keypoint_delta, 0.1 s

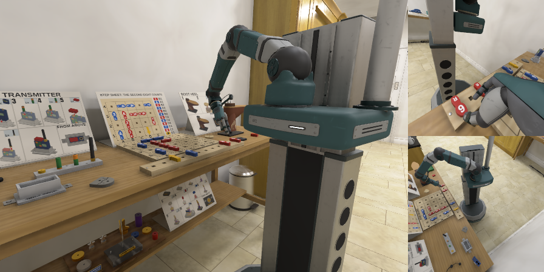R 126 197 1045, 46 89 -3, -28 11 -95, 20, tips 15 22 124, 16 71 125, 6 43 74. Base. Camera 250, 0 21 98, 100 -1 0

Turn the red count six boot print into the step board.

R522507506487509482492501490t500500500i500499500m500500500 B500500500
